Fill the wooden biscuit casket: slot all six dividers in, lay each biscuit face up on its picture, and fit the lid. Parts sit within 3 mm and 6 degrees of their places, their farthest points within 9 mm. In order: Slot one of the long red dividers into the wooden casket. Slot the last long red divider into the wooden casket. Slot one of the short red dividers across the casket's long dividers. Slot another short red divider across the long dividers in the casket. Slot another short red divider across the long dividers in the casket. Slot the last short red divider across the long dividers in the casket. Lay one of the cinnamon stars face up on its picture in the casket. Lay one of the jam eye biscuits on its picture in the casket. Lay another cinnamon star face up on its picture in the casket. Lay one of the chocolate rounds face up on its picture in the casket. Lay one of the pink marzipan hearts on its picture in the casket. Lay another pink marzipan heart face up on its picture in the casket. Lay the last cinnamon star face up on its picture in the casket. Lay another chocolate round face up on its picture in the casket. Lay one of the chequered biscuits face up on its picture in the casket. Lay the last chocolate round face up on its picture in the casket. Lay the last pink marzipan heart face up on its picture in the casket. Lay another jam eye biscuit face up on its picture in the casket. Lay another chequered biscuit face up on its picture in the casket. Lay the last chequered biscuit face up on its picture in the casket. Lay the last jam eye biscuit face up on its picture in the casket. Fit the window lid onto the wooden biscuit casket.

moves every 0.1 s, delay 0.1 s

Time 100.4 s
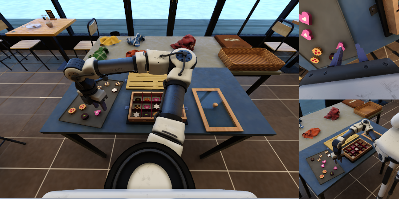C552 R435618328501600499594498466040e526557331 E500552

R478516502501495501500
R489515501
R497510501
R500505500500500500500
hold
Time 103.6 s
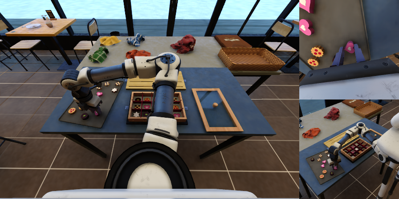C552 R426626329501600500596499471031e516560335 E500552

R528464508500483500500e530492491
R543475512500474500500
R551488514499468500500
R556497516500464500500
R556499516500464500500
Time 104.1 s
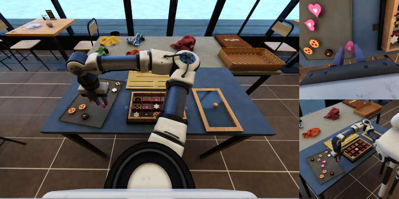C552 R442614332500600500600500504031e531559330 E500552

R557500516500464499500e548518476
R556500516500464499500
R556501516500464500500
R557501516500463500500
R557500516500463499500e538500464
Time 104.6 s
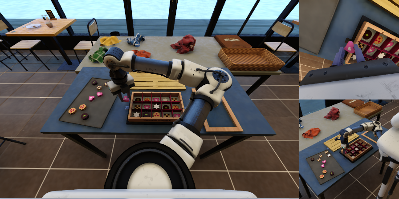C552 R470614340500600499579500562031e556568316 E500552

R556500516500464499500e532497465
R556500516500464499500e530501465
R555502515500465500500e526498465
R549504514500469500500e521496469
R539506511500474499500e515500477
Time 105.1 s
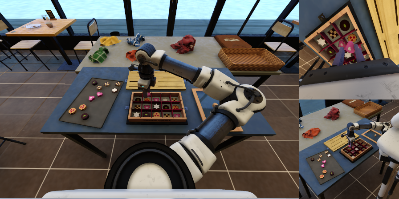C552 R499614347500600499528501596031e572570298 E500552

R524509507500484499500
R511511503500492499500
R502508501
R500503500
hold
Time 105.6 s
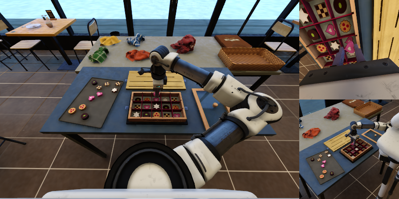C552 R510618350501600499502501600031e576571292 E500552

hold
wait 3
R500507500
R500514500
R499518500
R499516500
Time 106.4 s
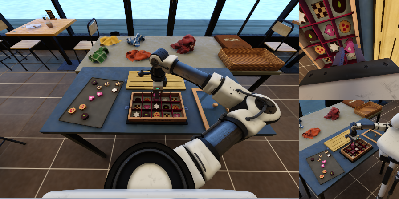C552 R510621350501600499502501600031e577572292 E500552

R500514500
R500511499
R500506500
R500502500
hold
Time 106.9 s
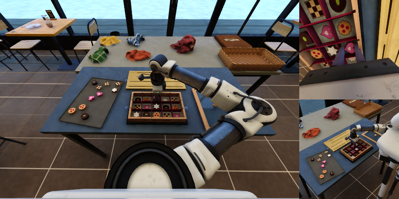C552 R510627350501600499502501600031e577575292 E500552

hold
hold
R500500500500500501503
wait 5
R500500500500500499497
hold
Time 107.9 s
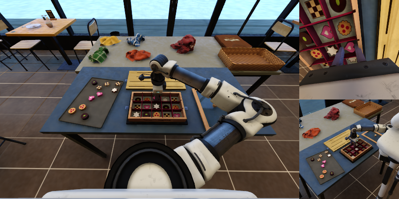C552 R510627350500600499502501600033e577575292 E500552

R500492500
R499479500
R488471501500501500510
R469471503500502500500
R452480506500503500500
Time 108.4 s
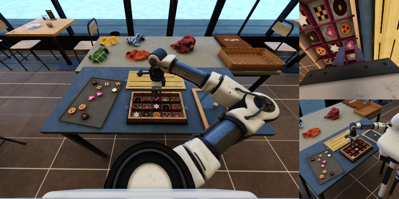C552 R507619351501600499503501600030e576571293 E500552

R443491507500504500500
R440499506500504501500
R440502506500504501500
R440502507500504500500
R440503507501504500500
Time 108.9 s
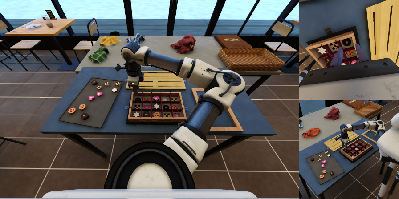C552 R478615354500600499510501600040e560566312 E500552

R439502506501504500500e453500533
R440502506501503501500
R440502507500503501500
R440502507500504500500
R440502506500504500500
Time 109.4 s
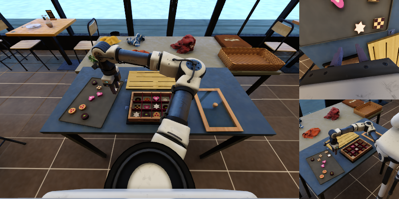C552 R445617359501600499517501599040e530565331 E500552

R441504506501504500500
R448508506501503501500
R457513505501502501500
R472516503
R486516502500501500500
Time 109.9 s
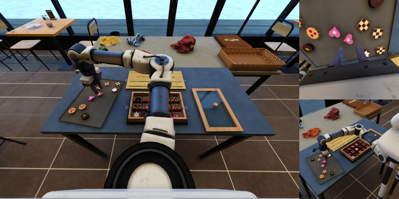C552 R422620361500600499522501598040e510565337 E500552

R496512501
hold
R500501500
hold
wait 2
R500506500
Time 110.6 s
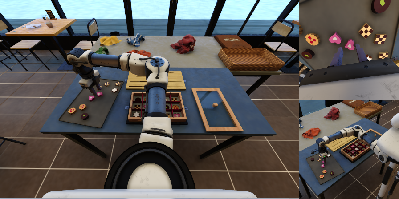C552 R420624362501600499522501597040e506568337 E500552

R500512500
R501513500
R501509500
hold
R500502500
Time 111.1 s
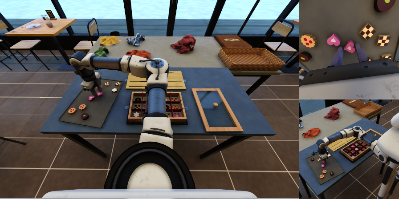C552 R420629362501600499522501597040e506570338 E500552

hold
R500500500500500500497
R500500500500500500496
hold
hold
R499500500500500500497
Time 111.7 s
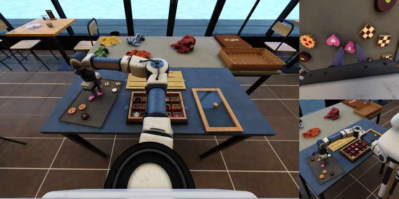C552 R420629362501600499522501597036e506570338 E500552

hold
R500500500500500500497
hold
hold
hold
R500485500500500500497
